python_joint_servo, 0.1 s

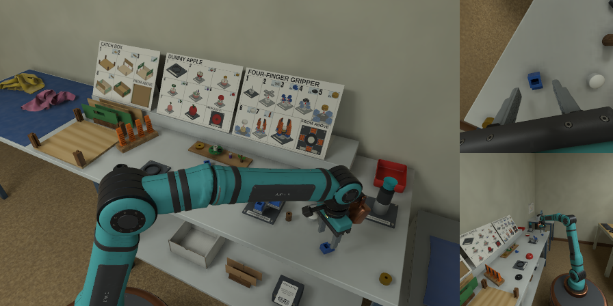R joints -24 16 89 0 75 -6, 750 306 69, -1 0 -100, -49 87 1, 56. Base. Camera 563 -353 891, -13 78 -61, 99 15 -3
arm.servo_j([-0.416, 0.285, 1.553, 0.004, 1.304, -0.096])
arm.gripper.move(0.056)
base.move(0.000, 0.000, 0.000)

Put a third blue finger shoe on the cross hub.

arm.servo_j([-0.416, 0.287, 1.556, -0.001, 1.295, -0.093])
